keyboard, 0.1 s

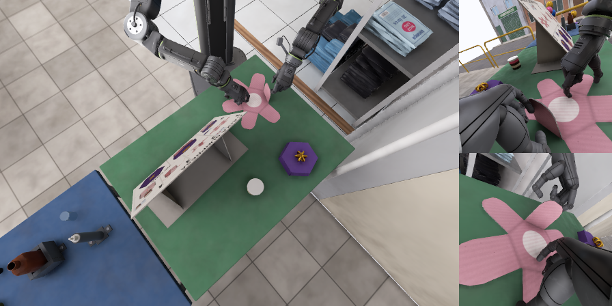R 49 841 492, -3 100 0, 98 3 -22, 44, tips 12 0 101, 13 78 101, 6 36 63, -8 34 55, -18 33 50. L 187 797 524, -37 93 1, 20 7 98, 19, tips 13 -18 90, 14 -62 91, 5 -37 62, -8 -33 55, -18 -33 50. Base. Camera 1652, 2 96 29, 100 -2 0

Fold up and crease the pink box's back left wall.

R> x16 L> f2 w1 e3 l2 z6 thumb -1 4 1 index 0 -3 0
